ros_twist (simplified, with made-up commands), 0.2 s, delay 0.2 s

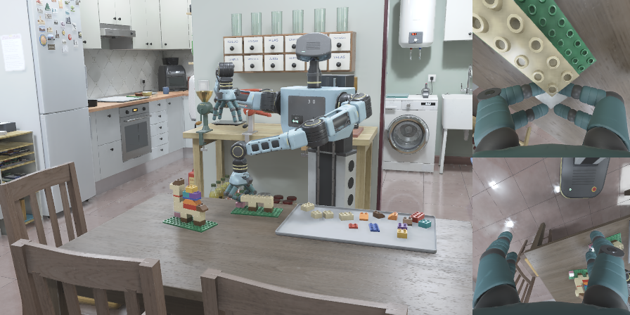R 292 -320 334, 0 0 -100, 0 100 0, 112, tips 19 -66 131, 19 66 131, -19 66 131, -19 -66 131. L 496 -65 24, 1 -1 -100, 94 -35 1, 7, tips 19 12 107, 19 -11 108, -19 -11 108, -19 11 108. Camera 1879 1183 609, -72 -66 -21, -67 74 -2

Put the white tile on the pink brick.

right_twist: {linear: {x: -0.002, y: 0.000, z: 0.001}, angular: {x: 0.00, y: 0.00, z: 0.00}}
right_gripper: {position: 0.112}
right_thumb: {thumb_x: 0.000, thumb_y: 0.000, thumb_z: 0.000}
right_index: {index_x: 0.000, index_y: 0.000, index_z: 0.000}
right_middle: {middle_x: 0.000, middle_y: 0.000, middle_z: 0.000}
right_ring: {ring_x: 0.000, ring_y: 0.000, ring_z: 0.000}
left_twist: {linear: {x: -0.001, y: 0.002, z: -0.024}, angular: {x: 0.00, y: 0.00, z: 0.00}}
left_gripper: {position: 0.000}
left_thumb: {thumb_x: 0.000, thumb_y: 0.000, thumb_z: 0.000}
left_index: {index_x: 0.000, index_y: 0.000, index_z: 0.000}
left_middle: {middle_x: 0.000, middle_y: 0.000, middle_z: 0.000}
left_ring: {ring_x: 0.000, ring_y: 0.000, ring_z: 0.000}
